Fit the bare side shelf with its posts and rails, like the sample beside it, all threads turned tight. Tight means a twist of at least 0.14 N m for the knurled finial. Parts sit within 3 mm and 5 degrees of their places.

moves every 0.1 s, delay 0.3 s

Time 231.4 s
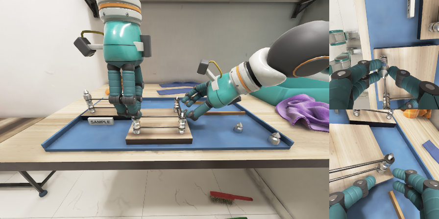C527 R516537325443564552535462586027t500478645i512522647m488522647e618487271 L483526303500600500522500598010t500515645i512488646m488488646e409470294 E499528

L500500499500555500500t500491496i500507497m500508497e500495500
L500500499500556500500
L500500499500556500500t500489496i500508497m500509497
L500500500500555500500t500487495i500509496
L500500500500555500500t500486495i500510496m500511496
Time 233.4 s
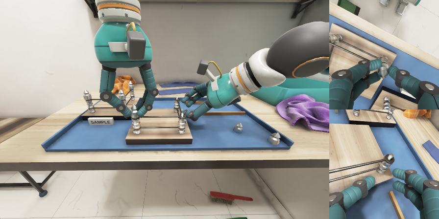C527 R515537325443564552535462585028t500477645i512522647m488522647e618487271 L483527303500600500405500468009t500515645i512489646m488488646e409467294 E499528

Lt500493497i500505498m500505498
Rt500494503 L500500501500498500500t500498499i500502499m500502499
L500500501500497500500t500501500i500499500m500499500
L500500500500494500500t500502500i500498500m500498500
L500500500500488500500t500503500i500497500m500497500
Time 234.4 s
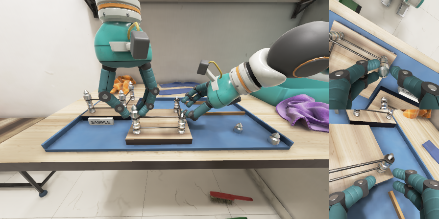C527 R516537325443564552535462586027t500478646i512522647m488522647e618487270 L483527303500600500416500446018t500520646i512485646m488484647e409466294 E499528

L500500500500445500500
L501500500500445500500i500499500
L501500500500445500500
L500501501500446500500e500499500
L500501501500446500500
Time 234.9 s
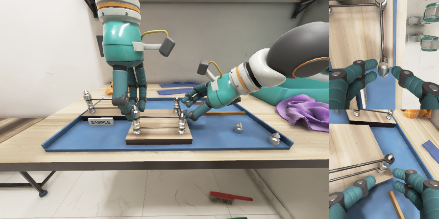C527 R515537325443564552535462586027t500477645i512522647m488522647e618487270 L483526303500600500502500400022t500521646i512481646m488481647e409467294 E499528

L500500501500446501500
L501500501500445501500
L500500501500446500500
L500500500500446500500
L500500500500445500500
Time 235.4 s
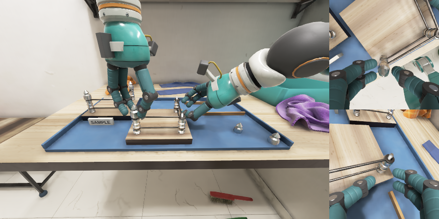C527 R515537325443564552535462586027t500477645i512522647m488522647e618487270 L483527303500600500587500450023t500521646i512481646m488481647e409468294 E499528

L500500501500446500500e500499500
L500501501500446500500
L500500501500445500500
L500500501500445500500
L499500501500445500500
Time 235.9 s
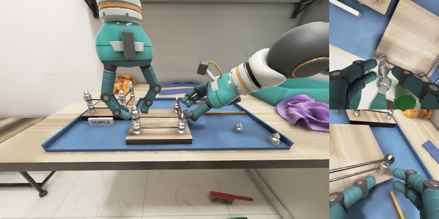C527 R515537325443564552535462586027t500477645i512522647m488522647e618487270 L483526303500600500588500548023t500521646i512481646m488481647e409469294 E499528

L499501500500446500500
L499501500500446501500
L500500501500445500500e500499500
L500500501500445500500
L499500500500446500500
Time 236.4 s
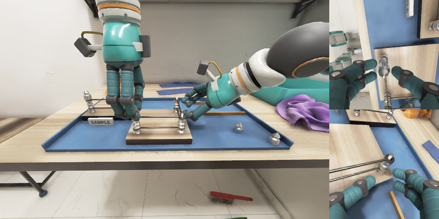C527 R515537325443564552535462586027t500477645i512522647m488522647e618487270 L483527303500600500504500600023t500521646i512481646m488481647e409471294 E499528

L500500500500446500500
L500500500500445500500
L500501500500449500500
L499501500500468500500
hold
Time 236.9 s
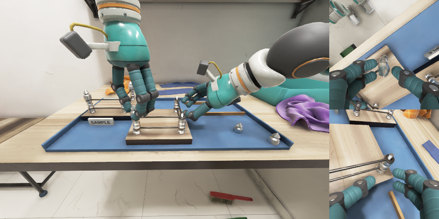C527 R515537325443564552535462586027t500477645i512522647m488522647e618487270 L483526303500600500416500555023t500521646i512481646m488481647e409472294 E499528

hold
hold
Lt500495500i500504500m500505500
Rt500494502
Lt500495500m500505500
Lt500495500i500504500m500505500
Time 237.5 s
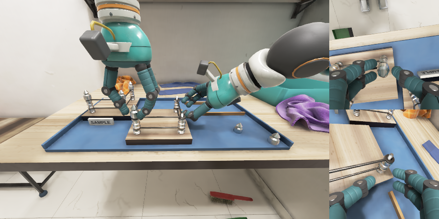C527 R515537325443564552535462586027t500477645i512522647m488522647e618487270 L483527303500600500402500519023t500521646i512481646m488481647e409473294 E499528

Lt500497500i500504500m500505500
Lt500500499i500504500m500505500
Lt500501499i500504500m500500499
Lt500497499i500500499m500502499
Lt500491498i500503499m500506498
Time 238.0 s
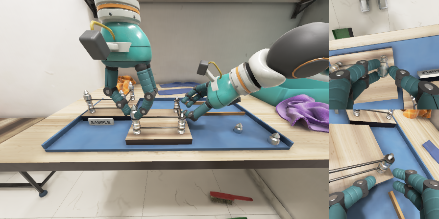C527 R515537325443564552535462586027t500478645i512522647m488522647e618487270 L483527303500600500402500519012t500516646i512487646m488487647e409473294 E499528

Lt500486495i500507497m500510496
Rt500493502 L500500500500512500500
L501500500499534500500
L501500501499550500500t500489496m500509497
L501500501500555500500e500494501
L501500500500556500500t500487494i500508497m500510496
L501500500500556500500t500488495i500507497m500509496
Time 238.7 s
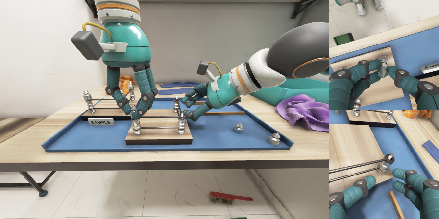C527 R515537325443564552535462586027t500478645i512522647m488522647e618487270 L483527303500600500409500541009t500514645i512488646m488488646e409473294 E499528

L501500500500555499500
L501500500500555499500t500487494i500507497m500510496
L500500500500556500500t500486494i500509497m500511496
L500500500500556500500t500485493i500509496
L500500499500555500500
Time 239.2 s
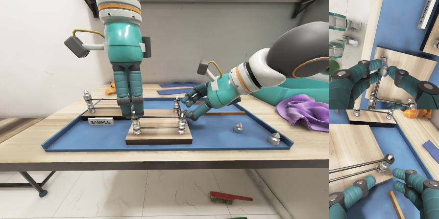C527 R515537325443564552535462586027t500478645i512522647m488522647e618487270 L483527303500600500490500599008t500514645i512489646m488488646e409471294 E499528

L500500499500556500500m500512495e501494501
L500500499500555500500
L500500499500555500500
L499500500500556500500
L499500500500556500500
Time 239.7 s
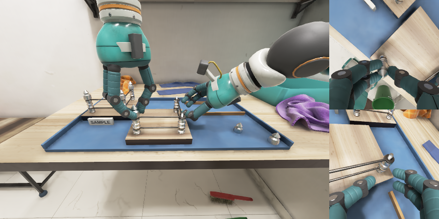C527 R515537325443564552535462586027t500477645i512522647m488522647e618487270 L483527303500600500581500558008t500514645i512489646m488489646e409469294 E499528

L499500500500555500500
L499500500500555500500
L499500500500556500500
L499500500500556500500e499495500
L499500500500556500500
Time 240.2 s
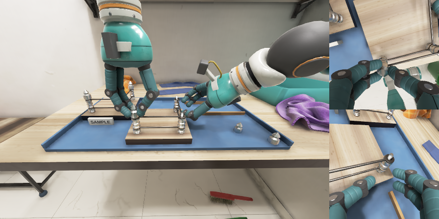C527 R515537325443564552535462586027t500477645i512522647m488522647e618487271 L484527303500600500591500459008t500514645i512489646m488489646e409468295 E499528

L499500501500555500500
L499500501500555500500
L499500501500556500500t500490496i500505498m500508497
L500500501500556500500t500488495i500507498m500509497
L500500501500556499500i500506498
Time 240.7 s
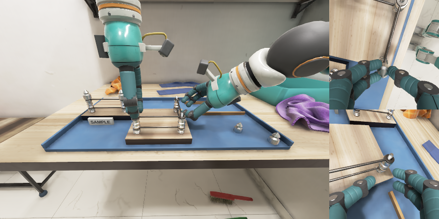C527 R515537325443564552535462586027t500477645i512522647m488522647e618487271 L483527303500600500511500401008t500514645i512489646m488489646e409467295 E499528

L500500501500555499500t500489496m500508497
L500500501500556500500t500488495i500507497m500510496e500495500
L500500501500543500500t500486494i500508497m500511496
L501500501500521500500t500488495i500507497m500510496
Lt500489496i500506498m500508497
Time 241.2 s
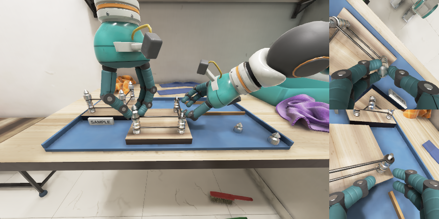C527 R515537325443564552535462586027t500477645i512522647m488522647e618487271 L483527303500600500419500441008t500514645i512488646m488488647e408467294 E499528

Lt500488495m500509496
Lt500487494i500507497m500510496
Lt500493497i500504498m500505498
L500500501500498500500t500499500i500500499m500500501
L500500501500495500500t500501500i500498500m500498500
L500500500500492500500t500503500i500497500m500497500
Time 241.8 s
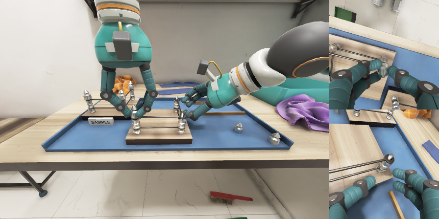C527 R515537325443564552535462586027t500477645i512522647m488522647e618487270 L483527303500600500403500477008t500514646i512489646m488489647e408466294 E499528

L500500500499480500500t500504499i500496500m500496499
L501500500499462500500t500505499i500494500m500493499
L501500500500449500500t500504500m500494500
L500500500500446500500t500502500i500497501m500496500
L500501500500446500500i500498501
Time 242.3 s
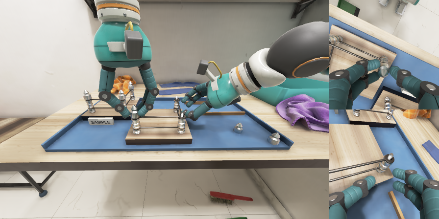C527 R515537325443564552535462586027t500477645i512522647m488522647e618487271 L483527303500600500411500454016t500518645i512485646m488485647e408466294 E499528

L501501500500446500500e502499501
L501500500500445500500
Rt500493501 L500500500500445500500
L500500501500445500500
L501500501500445500500
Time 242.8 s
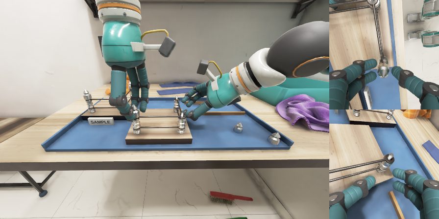C527 R515537325443564552535462586027t500477645i512522647m488522647e618487271 L483527303500600500492500400023t500521645i512481647m488480646e409467295 E499528

L501500500500446500500
Rt500494502 L500500500500445500500
L500500501499445500500e500499500
L500501501499446500500
L500500501500446500500
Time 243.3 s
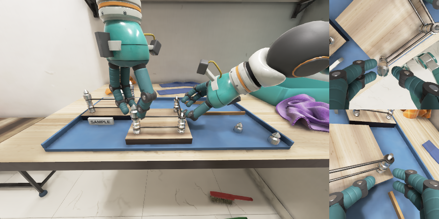C527 R515537325443564552535462585028t500477645i512522647m488522647e618487271 L484526303500600500581500442023t500521645i512481647m488480646e409468295 E499528

L500500501500446501500
L500500501500446501500
L500501501500445500500
L500501500500446500500
Rt500494502 L499500500500446500500
